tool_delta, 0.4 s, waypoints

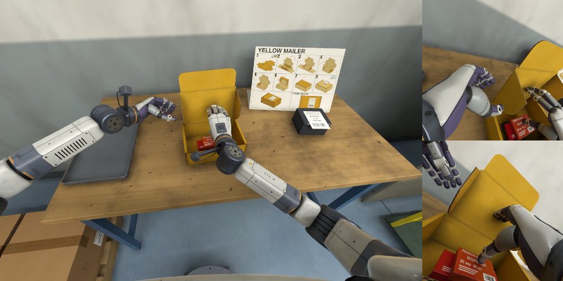R 2 470 506, -14 65 74, -12 -76 64, 96, tips 16 -8 124, 21 106 124, 4 106 126, -13 106 121, -28 104 102. L -148 417 513, 85 50 16, 18 0 -98, 54, tips 15 -13 125, 21 -81 125, 4 -82 125, -12 -82 122, -27 -84 109. Base. Head -2 49. Camera 580, 0 75 66, 100 0 0

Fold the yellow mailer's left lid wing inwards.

R497492512499500500500t503491497i500501500m500501500r500500500l500500500 L504461460500480499523t500512500i500489500m500489500r500489500l500492499
